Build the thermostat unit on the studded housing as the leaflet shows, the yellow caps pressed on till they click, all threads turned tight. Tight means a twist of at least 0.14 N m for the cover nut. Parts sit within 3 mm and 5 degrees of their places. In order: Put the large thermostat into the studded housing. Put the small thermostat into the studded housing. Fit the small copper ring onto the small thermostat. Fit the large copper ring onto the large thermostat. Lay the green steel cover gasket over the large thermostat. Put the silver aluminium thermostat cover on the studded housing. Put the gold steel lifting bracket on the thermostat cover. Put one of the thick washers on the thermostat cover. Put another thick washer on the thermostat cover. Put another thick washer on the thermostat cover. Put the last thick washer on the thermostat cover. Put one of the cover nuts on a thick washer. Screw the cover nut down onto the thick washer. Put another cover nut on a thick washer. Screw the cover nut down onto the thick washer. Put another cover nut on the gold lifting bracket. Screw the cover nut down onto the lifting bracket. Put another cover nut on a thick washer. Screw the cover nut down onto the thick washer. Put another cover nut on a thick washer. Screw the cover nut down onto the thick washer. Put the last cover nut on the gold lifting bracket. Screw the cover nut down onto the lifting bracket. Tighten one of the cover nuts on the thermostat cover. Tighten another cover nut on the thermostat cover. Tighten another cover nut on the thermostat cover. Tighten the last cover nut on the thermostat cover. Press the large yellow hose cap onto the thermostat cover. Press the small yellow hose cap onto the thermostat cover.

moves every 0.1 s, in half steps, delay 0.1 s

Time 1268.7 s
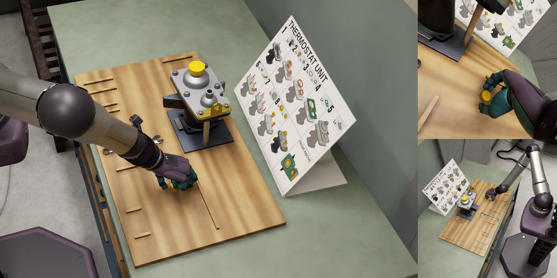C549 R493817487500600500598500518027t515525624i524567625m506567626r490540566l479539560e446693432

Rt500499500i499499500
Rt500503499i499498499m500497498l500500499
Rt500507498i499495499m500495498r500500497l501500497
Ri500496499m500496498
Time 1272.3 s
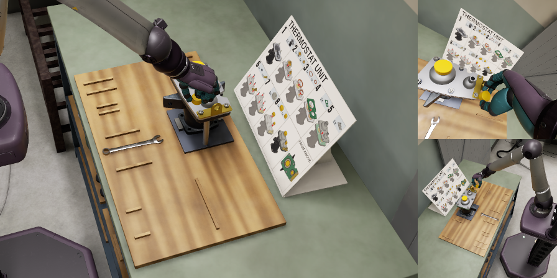C549 R508759515497600506598502518021t515528624i524563625m506563626r490543556l478542551e419647495

R535508577489500495500
R523530552
R509534522
R502524504
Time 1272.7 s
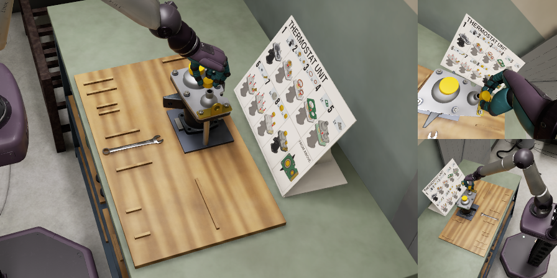C549 R513760526500600500598500518021t515528624i524563625m506563626r490543556l478542551e421650506

hold
hold
hold
hold
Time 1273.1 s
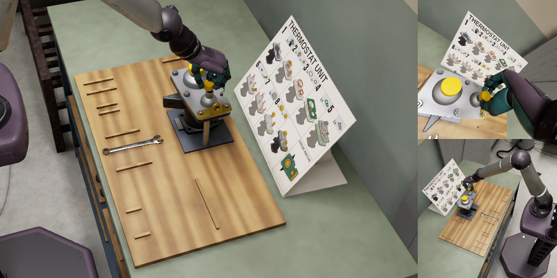C549 R513763527500600500598500518021t515528624i524563625m506563626r490543556l478542551e422652507

hold
R498500496
hold
hold
R500498497
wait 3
R501504496
R503510494
R503512494
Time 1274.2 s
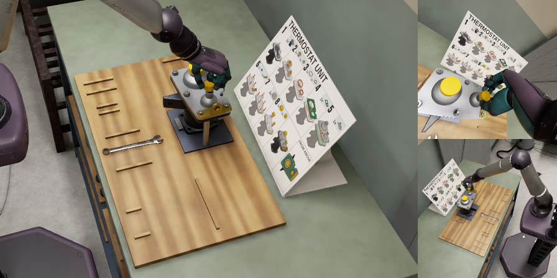C549 R514764526500600500598500518021t515528624i524563625m506563626r490543556l478542551e423652507

R501510496
R499508499
R499506499
R499506499
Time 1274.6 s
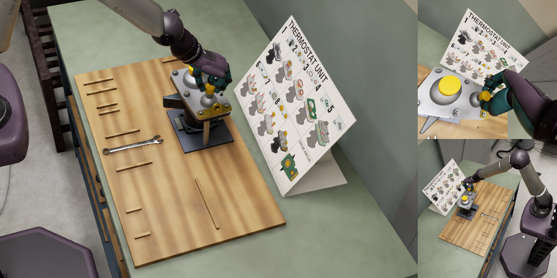C549 R514765526500600500598500518021t515528624i524563625m506563626r490543556l478542551e424653507

R499506499
R499508499
R499508499
hold
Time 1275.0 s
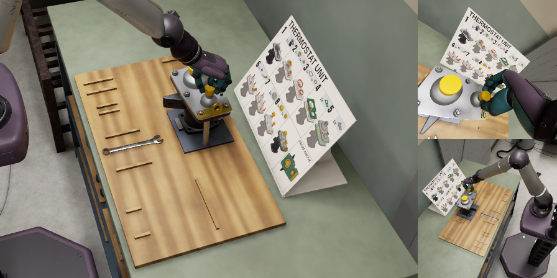C549 R514767526500600500598500518021t515528624i524563625m506563626r490543556l478542551e425653507

hold
hold
Rt500507499i500498500m500496499
Rt500502500i500499500m500499500
Rt500499500i500501500m500501500
